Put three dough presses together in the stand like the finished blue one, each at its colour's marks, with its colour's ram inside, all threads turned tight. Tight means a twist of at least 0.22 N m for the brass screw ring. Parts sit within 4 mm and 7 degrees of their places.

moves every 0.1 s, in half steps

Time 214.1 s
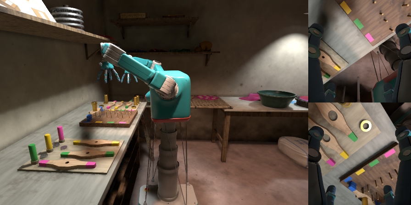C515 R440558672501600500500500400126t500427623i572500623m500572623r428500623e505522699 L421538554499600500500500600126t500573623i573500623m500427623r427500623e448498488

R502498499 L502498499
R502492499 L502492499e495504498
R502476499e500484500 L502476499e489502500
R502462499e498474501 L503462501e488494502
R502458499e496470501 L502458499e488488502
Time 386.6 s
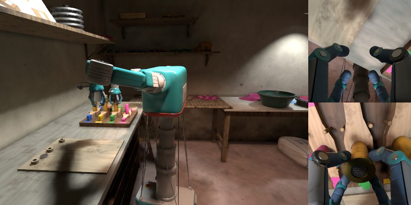C515 R422591594500600500456500590039t500474622i526500622m500526622r474500622e458537656 L417566499500600500405500531045t500529624i530500623m500471623r470500623e444516432

R502510499500604500500e503522503
R502510499500602500500r524500490e499512498
R500510500499604498500
R501510502497604499500
R503510501500604500500
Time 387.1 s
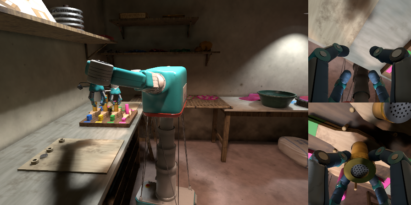C515 R422591594500600500548501587038t500474622i526500622m500526622r474500622e459539656 L417566499500600500405500531045t500529624i530500623m500471623r470500623e444516432

R503510501500604500500
R500510500500604500500
R503510501499604498500
R503510501499604498500
R503510501500604500500
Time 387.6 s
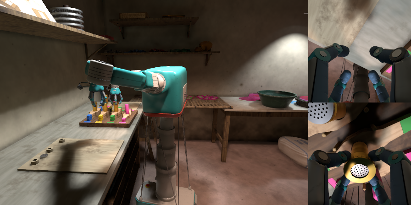C515 R422591594500600500600500510038t500474622i526500622m500526622r474500622e459541656 L417566499500600500405500531045t500529624i530500623m500471623r470500623e444516432

R503510501500604500500
R503510501499604498500e501520496
R503510501499604498500e501520496
R503510501500604500500e501518497
R503510501500604500500e502518499
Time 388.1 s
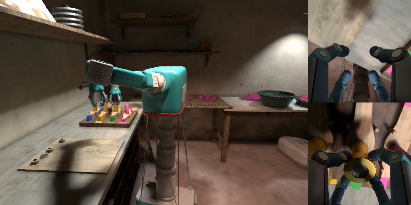C515 R422591594499600500565501424038t500474622i526500622m500526622r474500622e459543656 L417566499500600500405500531045t500529624i530500623m500471623r470500623e444516432

R503510501499604498500e501516497
R503510501499604498500e501516496
R503510501500598500500t500513495i483500493m500482493r518500492e504522499
R503510501500570500500t500504498i494500498m500493498r507500498e502516499
R502510499499536498500t500499500i501500500m500501500r499500500
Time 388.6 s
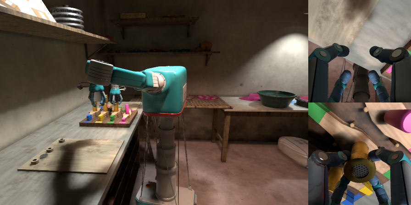C515 R422591594499600500484500401039t500473622i527500622m500527622r474500622e459546655 L417566499500600500405500531045t500529624i530500623m500471623r470500623e444516432

R502510499499516498500t500498500i502500500m500502500r498500500
R503506501500506500500t500497500i503500500m500503500r497500500 L500496500
Rt500496500i504500500m500504500r496500500
R502498499t500495501i505500501m500505501r494500501
Rt500496501m500505501
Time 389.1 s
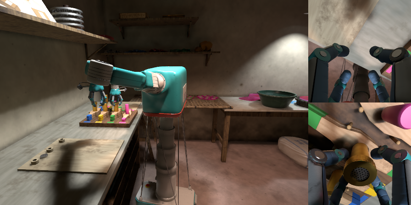C515 R422593594500600500478500403049t500468622i532500622m500531622r469500622e459547655 L417565499500600500405500531045t500529624i530500623m500471623r470500623e444516432

Rt500497501i503500501
R502498499500488500500r498500500
R502498499500464500500
R502496499500456500500t500499500i501500500
R502496499500462500500
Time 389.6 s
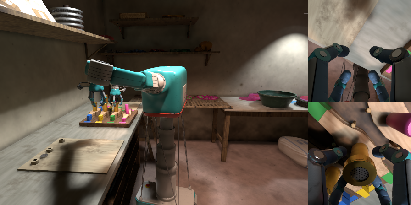C515 R422593594500600500498500400055t500465623i534500623m500535623r465500623e459546655 L417565499500600500405500531045t500529624i530500623m500471623r470500623e444516432

R502496499500470500500
R502494499500472500500
R500494500500472500500
R501496502501472502500
R503496501501472502500
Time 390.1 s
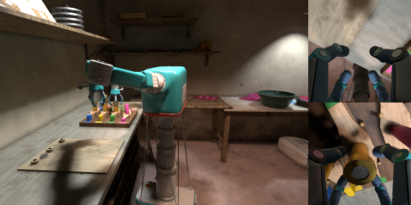C515 R422592594500600500527500404056t500465623i535500623m500535623r465500623e459545656 L417565499500600500405500531045t500529624i530500623m500471623r470500623e444516432

R502494499502472499500
R501494497502470499500
R502496499500472500500
R502496499500472500500
R502496499500472500500
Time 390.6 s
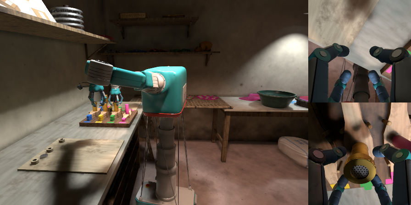C515 R422592594500600500552500414056t500465623i535500623m500535623r465500623e459544655 L417565499500600500405500531045t500529624i530500623m500471623r470500623e444516432

R502496499500472500500
R502496499500472500500
R502494499500472500500
R502494499500472500500
R502496499500472500500
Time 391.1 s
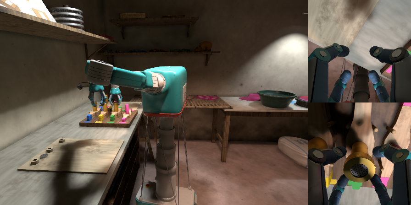C515 R422591594500600500573500432056t500465623i535500623m500535623r465500623e459543656 L417565499500600500405500531045t500529624i530500623m500471623r470500623e444516432

R501496502500472500500
R501494502500472500500
R502494499501472502500
R502496499501472502500
R502496499500472500500
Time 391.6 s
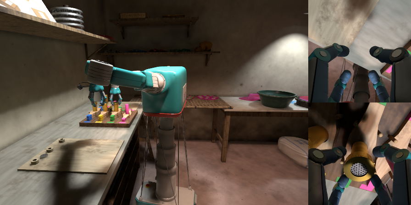C515 R422590594499600500589501454056t500465623i535500623m500535623r465500623e459542656 L417565499500600500405500531045t500529624i530500623m500471623r470500623e444516432

R502496499500472500500t500505500i495500500m500495500r505500500
R502494499500472500500
R502494499500472500500t500505500m500495500r505500500
R502496499500472500500t500505500i495500500m500495500r505500500
R502496499500478500500t500505500m500495500r505500500
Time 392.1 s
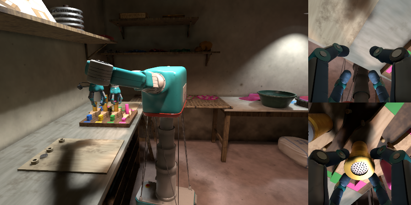C515 R422590594500600500598500480044t500471623i530500623m500529623r471500623e459541656 L417565499500600500405500531045t500529624i530500623m500471623r470500623e444516432

R502496499500490500500t500502500i498500500m500499500r502500500
Rt500507497i491500497m500490496r509500497
Rt500513494i483500493m500481492r518500492
Rt500519491i475500488m500474487r526500487
Rt500520491i473500487m500472486r528500486
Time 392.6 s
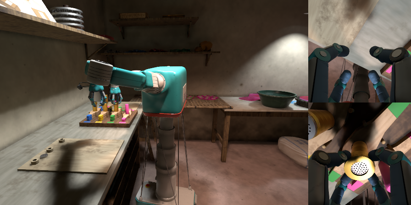C515 R422590594500600500599500484039t500474622i526500622m500526622r474500622e459541656 L416566499500600500405500531045t500529624i530500623m500471623r470500623e444516432

R502500499500508500500t500521490i472500485m500470484r529500485
R502510499500522500500i472500485
R502514499500538500500
R501514502500548500500
R501512502500554500500r529500485
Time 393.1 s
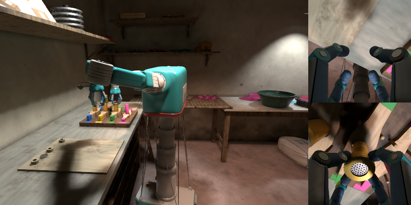C515 R422590594499600500592501460038t500474622i526500622m500526622r474500622e459542656 L417565499500600500405500531045t500529624i530500623m500471623r470500623e444516432

R501512502499556498500
R501512502499544498500
R501512502502522499500
hold
hold
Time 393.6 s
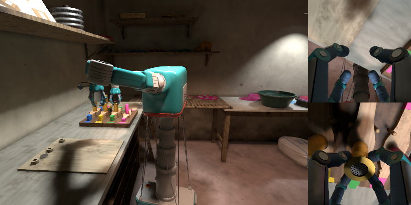C515 R422590594499600500576501435038t500474622i526500622m500526622r474500622e459542656 L417565499500600500405500531045t500529624i530500623m500471623r470500623e444516432

R503518501499504498500
R503526501499510498500
R503528501499518498500t500521489i471500485m500470484r530500484
R505532502501526497500
R503532503501540497500t500522489i470500484m500469483r531500483
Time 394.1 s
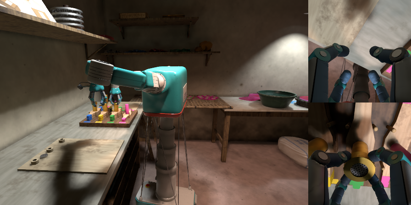C515 R422591594498600500567501426038t500474622i526500621m500525621r474500621e459543656 L417565499500600500405500531045t500529624i530500623m500471623r470500623e444516432

R503532503501552497500t500523488i469500483m500468482r532500482
R503532503499556498500
R503530503499554496500
R498500501500500500500
hold
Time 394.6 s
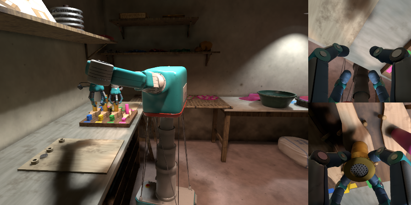C515 R422591593498600500540500408038t500474621i526500621m500525622r474500622e459544656 L417566499500600500405500531045t500529624i530500623m500471623r470500623e444516432

hold
hold
hold
R500498500
hold
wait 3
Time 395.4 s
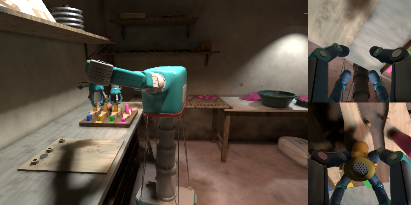C515 R422591593498600500543500410039t500474622i526500622m500526622r474500622e459543656 L417565499500600500405500531045t500529624i530500623m500471623r470500623e444516432

Rt500514495i481500492m500480492r519500492
Rt500501500i498500500m500498500r502500500
Rt500499500i501500500m500501500r499500500
Rt500498500i502500500m500502500r498500500
Rt500497500i502500500m500502500r498500500
Rr498500500
Rt500499500i501500500m500501500
hold
Ri501500500m500502500r499500500
Rt500499500i502500500m500503500r498500500
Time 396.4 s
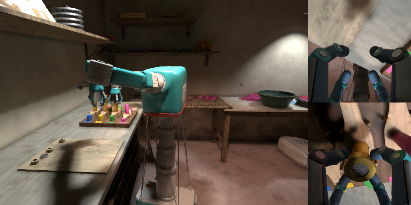C515 R422591594498600500543501410047t500470622i530500622m500530622r470500622e459544656 L417565499500600500405500531045t500529624i530500623m500471623r470500623e444516432

R504484501t500498501i503500501r497500501
R506458506501500497500t500497501i503500501m500503501
R519446525501498496500t500494501i506500501m500506501r494500501 L502498499
R541456556501496497500
R557474580500494500500t500496500i504500500m500504500e545470582
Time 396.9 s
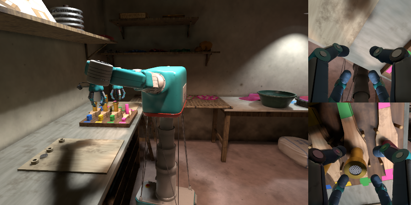C515 R428581602500600500545500411059t500464623i536500623m500536623r464500623e461539662 L416566499500600500405500531045t500529624i530500623m500471623r470500623e444516432

R564486588500492500500e559470590
R567490589499492498500
R567492589499494498500i501500500
R565492590502494499500
R564492588502492499500
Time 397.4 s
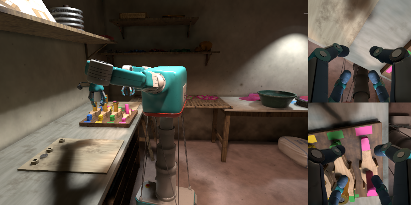C515 R446579627500600500551500414061t500462623i537500623m500538623r463500623e481534686 L416566499500600500405500531045t500529624i530500623m500471623r470500623e444516432

R566492587500492500500
R567492589500492500500
R565492590499494498500
R564492588501494497500
R564492588502492499500
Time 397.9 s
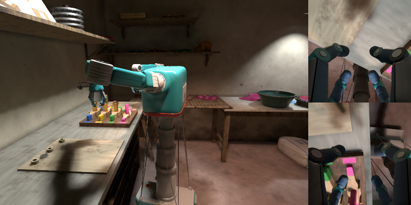C515 R464578652500600500557500418062t500462623i537500623m500538623r463500623e512528701 L416566499500600500405500531045t500529624i530500623m500471623r470500623e444516432

R564492588500492500500
R564492588500494500500
R564490588500494500500
R565490590500492500500
R565490590502492499500
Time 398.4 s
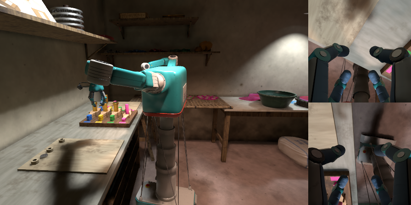C515 R481576677500600500563500422062t500462623i537500623m500538623r463500623e547510697 L417566499500600500405500531045t500529624i530500623m500471623r470500623e444516432

R558492581502494499500
R546494566500494500500
R532496544
R515496518
R503498503
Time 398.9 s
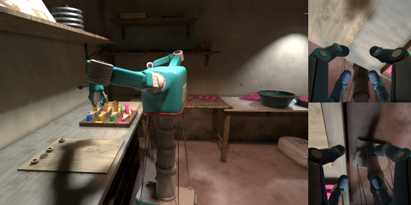C515 R490575689500600500565500424062t500462623i538500623m500538623r463500623e559499688 L417566499500600500405500531045t500529624i530500623m500471623r470500623e444516432

R500498500
hold
B500500501
B499500505
B498500511
B497500518
